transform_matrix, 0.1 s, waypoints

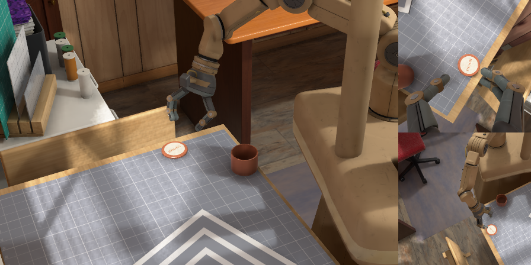R 205 426 72, -32 41 -86, 64 76 12, 50, tips 0 -32 117, 10 32 118, -10 32 118. Camera -994 579 943, 79 -12 -60, -17 -98 -3
matrix: -0.699 0.638 -0.322 0.205 0.507 0.760 0.405 0.426 0.503 0.120 -0.856 0.072; gripper: 0.050; thumb: 0.000 -0.032 0.117; index: 0.010 0.032 0.118; middle: -0.010 0.032 0.118

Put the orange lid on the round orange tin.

matrix: -0.652 0.682 -0.332 0.202 0.525 0.721 0.452 0.440 0.548 0.121 -0.828 0.056; gripper: 0.063; thumb: 0.000 -0.039 0.117; index: 0.010 0.038 0.117; middle: -0.010 0.038 0.117
